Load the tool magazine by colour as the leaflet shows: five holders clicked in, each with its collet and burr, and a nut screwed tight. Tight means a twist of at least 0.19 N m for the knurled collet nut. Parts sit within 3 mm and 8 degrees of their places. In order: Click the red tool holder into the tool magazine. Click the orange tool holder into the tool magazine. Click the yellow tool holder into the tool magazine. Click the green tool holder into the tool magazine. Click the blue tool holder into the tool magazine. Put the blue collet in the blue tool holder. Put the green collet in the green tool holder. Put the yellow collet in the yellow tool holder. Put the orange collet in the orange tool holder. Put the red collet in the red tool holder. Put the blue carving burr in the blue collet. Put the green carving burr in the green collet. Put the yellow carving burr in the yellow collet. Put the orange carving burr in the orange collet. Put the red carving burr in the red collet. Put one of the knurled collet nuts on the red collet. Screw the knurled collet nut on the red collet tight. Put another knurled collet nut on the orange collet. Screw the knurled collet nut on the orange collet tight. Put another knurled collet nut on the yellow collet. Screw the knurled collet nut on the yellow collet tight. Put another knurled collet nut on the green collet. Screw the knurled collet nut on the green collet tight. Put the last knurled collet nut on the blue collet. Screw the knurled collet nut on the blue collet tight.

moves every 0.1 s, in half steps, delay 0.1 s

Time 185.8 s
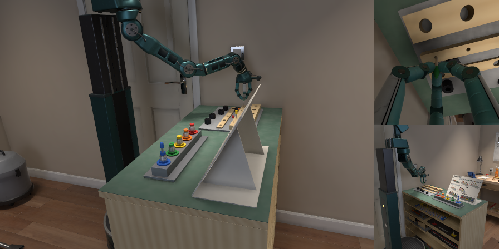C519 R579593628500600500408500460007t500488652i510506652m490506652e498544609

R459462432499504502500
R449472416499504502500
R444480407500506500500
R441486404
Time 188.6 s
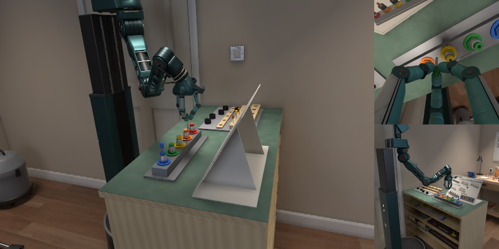C519 R493576493500600500402500482007t500488652i510506652m490506652e455553544

R438500420497502501500
R447502433
R459502450
R477502474500502500500
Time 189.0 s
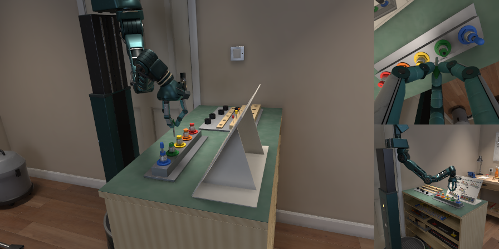C519 R481576478500600500401500484007t500488652i510506652m490506652e449546534

R493500492
R500500500
hold
R500502500
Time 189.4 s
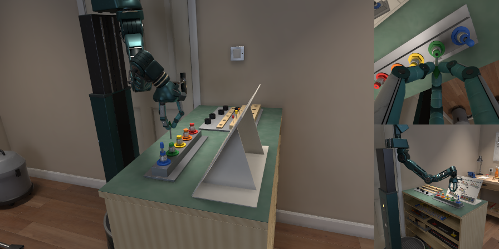C519 R479576475500600500401500484007t500488652i510506652m490506652e448544532

R500510500
R500516500498500499500
R499520502
R499520502
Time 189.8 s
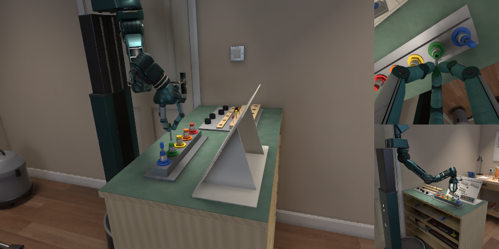C519 R479579475500600499401500484007t500488652i510506652m490506652e447545533

R500518500
R500516500
R500516500
R500520500
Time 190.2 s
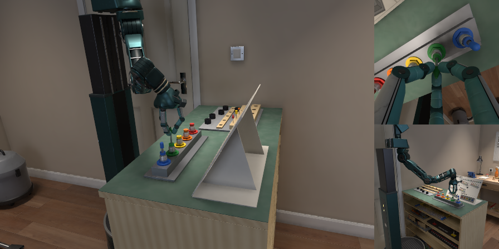C519 R479583475500600499401500484007t500488652i510506652m490506652e447546534

R500524500
R500524500
R500520500
R500516500
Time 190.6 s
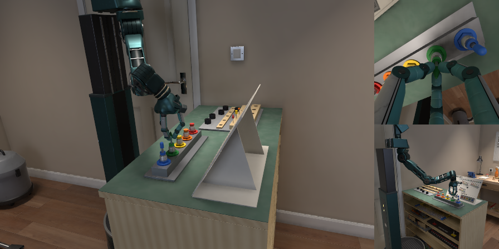C519 R479588475500600499401500484007t500488652i510506652m490506652e447547535

hold
R500502500501500498500
Ri486490490m514491491
Ri486490490m514491491
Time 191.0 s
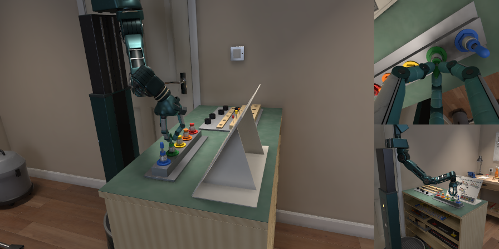C519 R479589475501600499401501484007t500488652i510506652m490506652e447548535

Rt500509495i489493493m511493494
Rt500503498i496497498m504498498
R499498502t500499500i501500500m499500500
R500496500t500499500i501501500
R500492500t500498500i501501500m499501500
